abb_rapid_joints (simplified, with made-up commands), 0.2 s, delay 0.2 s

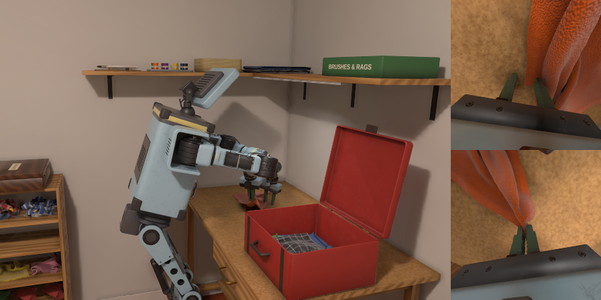R joints 96 9 -99 96 -111 75 46, 424 50 88, 13 11 -99, 70 -71 1, 6. L joints 93 17 -100 57 81 -77 -97, 573 172 18, -6 13 -99, -63 77 14, 36. Torso joints 468. Base. Camera -254 -1802 767, 27 94 -21, 96 -27 2
T_ROB_R: MoveAbsJ [95.5,8.9,-98.7,96.0,-111.3,74.6,46.2], v10, fine, tool0;
T_ROB_R: g_MoveTo 5.8;
T_ROB_L: MoveAbsJ [92.5,16.7,-99.9,57.3,81.4,-77.3,-97.2], v10, fine, tool0;
T_ROB_L: g_MoveTo 36.3;
Set_torso [468.2];
Set_base [0.0,0.0,0.0];

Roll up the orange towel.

T_ROB_R: g_MoveTo 5.9;
T_ROB_L: MoveAbsJ [92.5,17.3,-99.9,58.3,81.3,-77.3,-96.8], v20, fine, tool0;
Set_base [0.1,0.1,0.0];
